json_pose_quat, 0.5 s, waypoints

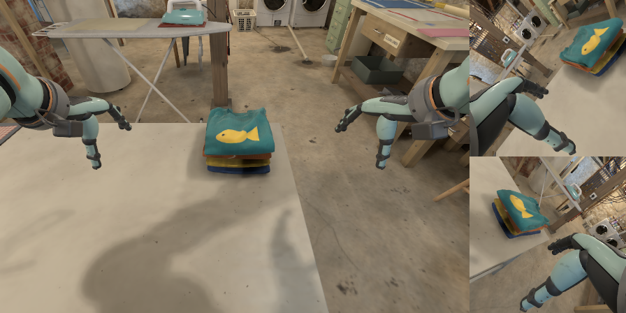R 523 -225 195, 4 2 -100, 94 35 5, 81, tips 12 -11 103, 18 89 104, 3 90 105. L 527 223 195, 7 -1 -100, -98 16 -7, 81, tips 13 11 103, 18 -87 105, 3 -89 105. Base. Head 0 28. Camera 225 0 452, 72 0 -70, 0 -100 0
{"right": {"position": [0.523, -0.225, 0.195], "rotation": [0.013, 0.571, 0.821, 0.020], "gripper": 0.081, "thumb": [0.012, -0.011, 0.103], "index": [0.018, 0.089, 0.104], "middle": [0.003, 0.090, 0.105]}, "left": {"position": [0.527, 0.223, 0.195], "rotation": [0.025, -0.647, 0.761, -0.027], "gripper": 0.081, "thumb": [0.013, 0.011, 0.103], "index": [0.018, -0.087, 0.105], "middle": [0.003, -0.089, 0.105]}, "base": [0.000, 0.000, 0.000], "head": [0.000, 0.497]}

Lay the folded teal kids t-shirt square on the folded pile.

{"right": {"position": [0.503, -0.228, 0.196], "rotation": [0.007, 0.593, 0.805, 0.005]}, "left": {"position": [0.504, 0.231, 0.196], "rotation": [0.007, -0.648, 0.762, -0.009], "thumb": [0.013, 0.010, 0.104], "index": [0.018, -0.089, 0.104], "middle": [0.003, -0.089, 0.106]}}
